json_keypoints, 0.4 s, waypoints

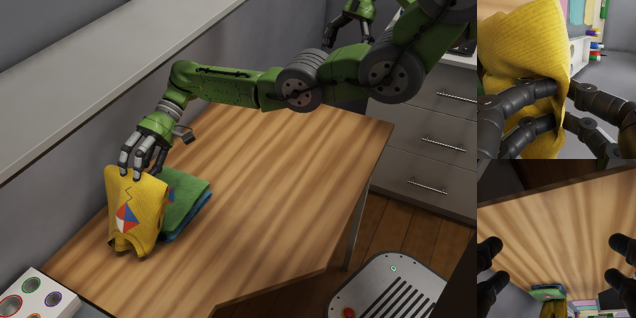R 512 -166 181, -4 53 -85, -100 -8 0, 95, tips 18 -56 147, 18 55 147, -18 55 147, -18 -55 147. L 493 570 167, -29 84 -45, -14 43 89, 0, tips 18 9 144, 18 -6 142, -18 -6 143, -18 10 145. Base. Camera -162 801 802, 57 -46 -68, -65 -75 -4
{"right": {"points": [516.4, -229.1, 283.1, 568.8, -161.3, 181.3, 454.6, -170.5, 181.0], "thumb": [18.3, -55.6, 146.6], "index": [18.4, 54.9, 146.9], "middle": [-18.4, 54.8, 147.1], "ring": [-18.4, -54.8, 147.1]}, "left": {"points": [527.9, 469.0, 221.5, 491.8, 574.4, 176.0, 494.6, 565.8, 158.2], "thumb": [17.9, 9.3, 144.3], "index": [18.4, -5.6, 141.9], "middle": [-18.4, -5.9, 142.5], "ring": [-18.4, 9.9, 144.6]}, "base": [0.0, 0.0, 0.000]}

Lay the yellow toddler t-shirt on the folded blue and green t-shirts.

{"right": {"points": [516.5, -229.0, 283.2, 569.0, -161.1, 181.5, 454.4, -170.6, 181.1], "thumb": [18.3, -55.8, 146.6], "index": [18.4, 54.4, 146.8], "middle": [-18.4, 54.8, 147.0], "ring": [-18.4, -54.9, 147.1]}, "left": {"points": [553.1, 392.1, 173.4, 525.7, 473.3, 88.8, 530.6, 459.0, 75.8], "thumb": [18.5, -17.8, 127.2], "index": [18.4, 28.4, 117.6], "middle": [-18.4, 28.5, 117.8], "ring": [-18.4, -29.5, 116.1]}}
